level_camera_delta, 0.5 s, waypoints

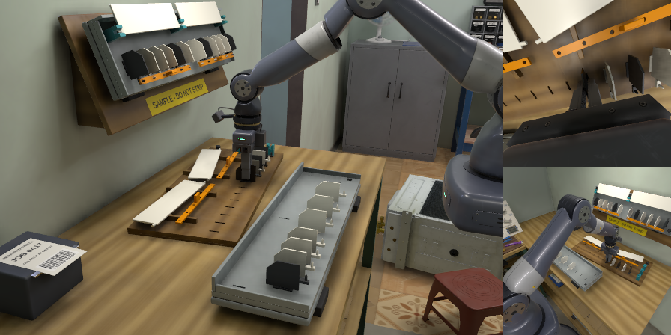R -5 430 1136, 1 100 0, 22 0 98, 7. Base. Camera 467, 1 34 94, 100 -2 0

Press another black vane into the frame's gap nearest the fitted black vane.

R500483500500500500493
